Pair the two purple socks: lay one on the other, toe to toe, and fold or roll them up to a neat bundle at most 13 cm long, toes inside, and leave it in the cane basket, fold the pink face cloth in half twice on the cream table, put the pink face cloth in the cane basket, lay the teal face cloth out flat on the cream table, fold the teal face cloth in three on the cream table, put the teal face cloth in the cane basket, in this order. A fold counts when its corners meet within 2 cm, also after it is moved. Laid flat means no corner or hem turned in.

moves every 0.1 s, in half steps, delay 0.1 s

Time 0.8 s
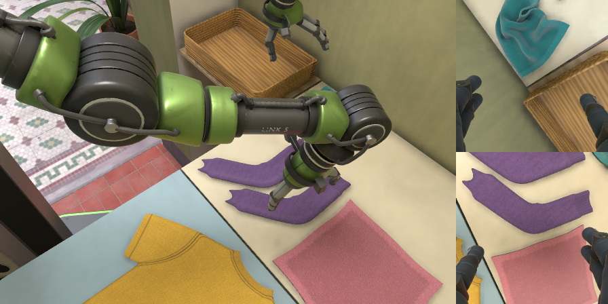C552 R536657353508597524586481547117t500432647i512567648m488567648e465574333 L541644446542591504410541514118t500568646i512433648m488433648e447580436

R467522586527428476500t500503499i500497499m500497499 L482510482515540514500t500497499
R460518583527428477500t500505500i500496500m500496500 L482510482514540511500t500495499i500504499m500504499
R452516575524426478500t500505500i500495500m500495500 L481512484514538511500
R449514569522426477500t500506500i500494500m500494500 L481512484512538512500t500495500i500504500m500504500
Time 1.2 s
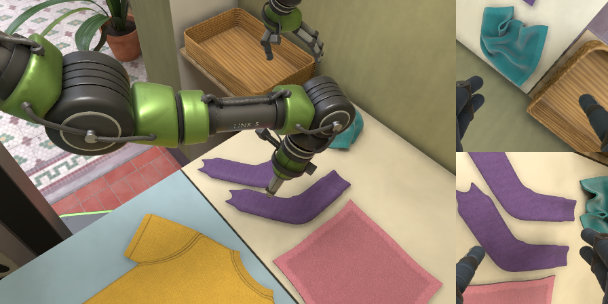C552 R530661369506590544554460574111t500436646i512564647m488564647e455582336 L539646443535594503414531540111t500564645i512436647m488436647e448579433

R443512561518426477500t500507500i500497500m500497500 L481512484512538512500t500494500i500505500m500505500
R440510555515428478500t500512501i500491501m500491501 L481512484510538512500t500494500i500506500m500506500
R438508550511426477500t500503500i500496500m500496500 L481512484510540512500t500494500
R435508542510426476500t500505500i500495500m500495500 L483512485510538512500t500494500i500505500m500505500
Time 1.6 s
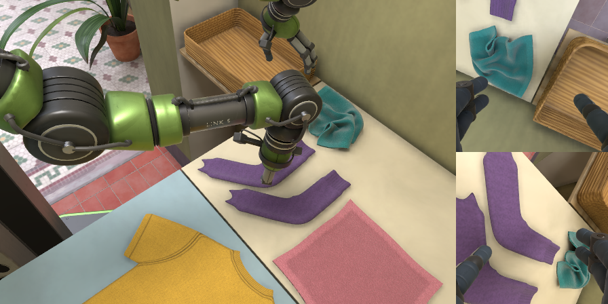C552 R520663380495584554511447584095t500445646i512557647m488557647e445589337 L536648440529596502424521561099t500558645i512442647m488442647e447580430

R433506536507426477500t500503499i500491499m500491499 L481512484510538512500t500494500i500505500m500505500
R433506528506428478500i500495500m500495500 L481512484508538511500t500494500i500506500m500506500
R436504522502428477500t500504500i500490500m500490500 L483512485506540510500t500494500i500505500m500505500
R434504517501428476500t500505500i500495500m500495500 L483510485506540510500t500494500i500505500m500505500
